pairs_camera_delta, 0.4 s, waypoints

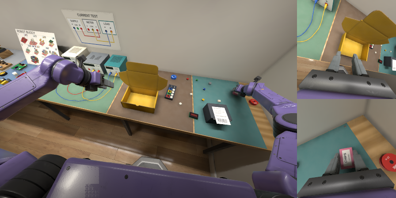R 689 -62 767, 35 -3 94, 86 42 -31, 41. L -210 -70 514, 34 10 93, 94 -8 -33, 36. Base. Camera 1462, 0 -59 -81

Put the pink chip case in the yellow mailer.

R: position x=-72 y=-11 z=-51 rotation rx=-0.6 ry=-1.3 rz=-1.2 grip=-6 | L: position x=+4 y=-29 z=+20 rotation rx=+4.0 ry=+5.3 rz=+18.5 | base forward=+0 left=+0 turn_left=+0.0
